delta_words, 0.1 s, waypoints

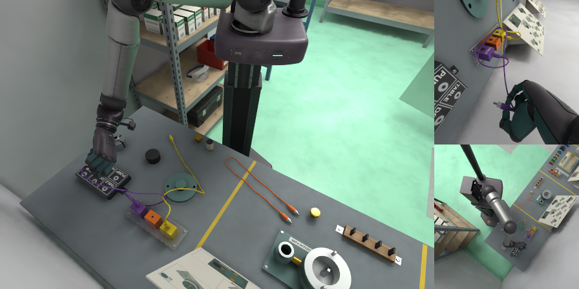R -378 603 388, -65 49 -58, 66 1 -75, 1, tips 17 35 106, 20 57 107, 7 45 63, -10 43 55, -22 42 51. Base. Camera 752, 0 77 64, 100 0 0

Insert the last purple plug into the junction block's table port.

R left 10 down 58 away 7 tipnear 1 ccw 1 tipleft 1 close 1t503513493i502488493m500499500r500499500l501499501 B500499500
